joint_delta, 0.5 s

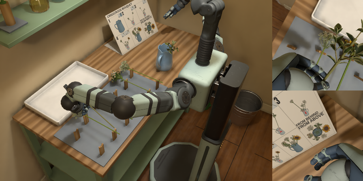R joints 131 60 26 41 47 -66 -5, 522 -540 226, 28 87 -41, 50 -49 -71, 20, tips 12 23 105, 20 56 105, 5 55 106, -9 34 56. L joints 145 61 27 77 68 -54 0, 459 388 204, -7 -91 -42, -31 -38 87, 3, tips 13 -30 104, 20 -45 105, 5 -45 105, -8 -34 54. Torso joints 745. Base. Camera -211 990 1184, 38 -59 -71, -84 -54 0

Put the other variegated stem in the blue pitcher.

R500500500500500501500501t500500500i500500500m500500500r500500499 L502570653719378571666497t500498500i500501500m500501500r500500500 B500500500
